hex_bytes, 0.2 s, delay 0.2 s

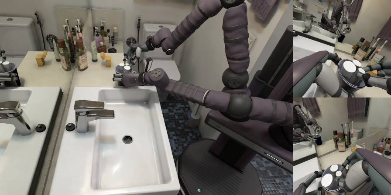R -47 598 909, -44 75 -50, -75 -1 66, 4, tips 15 27 139, 15 56 140, 7 35 75, -9 32 66, -22 32 60. L -61 653 876, -33 53 78, 92 0 39, 82, tips 15 7 140, 24 -92 140, 6 -88 140, -9 -35 57, -23 -35 52. Camera 741, 7 68 73, 100 -10 0

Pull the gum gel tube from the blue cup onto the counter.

93F80369F800800800FFC8008008008008008008018017D280080B7E080080B7DD80080080080080080068B800800800800800800800800800800800800800800800
